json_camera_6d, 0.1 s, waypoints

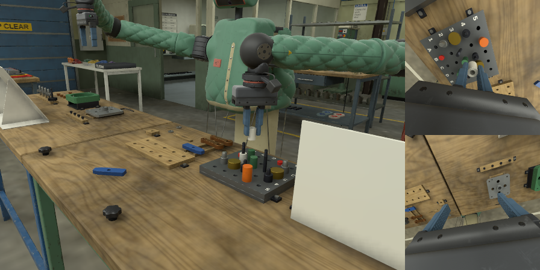R -487 -393 1260, -1 95 31, -64 -24 73, 110. L 135 -12 798, -1 95 30, -99 3 -14, 21. Base. Camera 382, 1 -95 -31
{"right": {"position": [-0.487, -0.393, 1.260], "rotation": [-0.766, 0.191, -0.614, -0.643, -0.244, 0.726], "gripper": 0.110}, "left": {"position": [0.135, -0.012, 0.798], "rotation": [0.143, 0.297, -0.944, -0.990, 0.033, -0.140], "gripper": 0.021}, "base": [0.000, 0.000, 0.000]}

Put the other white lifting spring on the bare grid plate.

{"right": {"position": [-0.487, -0.393, 1.260], "rotation": [-0.766, 0.191, -0.614, -0.643, -0.243, 0.726], "gripper": 0.110}, "left": {"position": [0.178, 0.003, 0.803], "rotation": [0.224, 0.294, -0.929, -0.975, 0.056, -0.217], "gripper": 0.000}, "base": [0.000, 0.000, 0.000]}
